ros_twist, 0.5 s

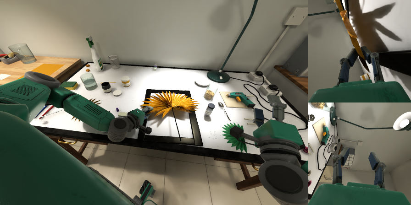R 496 -133 1003, 99 14 9, -9 -1 100, 54. L 453 265 796, 94 -10 -33, -33 4 -94, 11. Base. Camera 113 43 1258, 61 36 -70, 50 -86 0

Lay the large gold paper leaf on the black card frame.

right_twist: {linear: {x: 0.000, y: 0.000, z: 0.000}, angular: {x: 0.00, y: 0.00, z: 0.00}}
right_gripper: {position: 0.054}
left_twist: {linear: {x: 0.000, y: 0.001, z: -0.006}, angular: {x: 0.00, y: 0.07, z: 0.00}}
left_gripper: {position: 0.022}
cmd_vel: {linear: {x: 0.000, y: 0.000}, angular: {z: 0.000}}
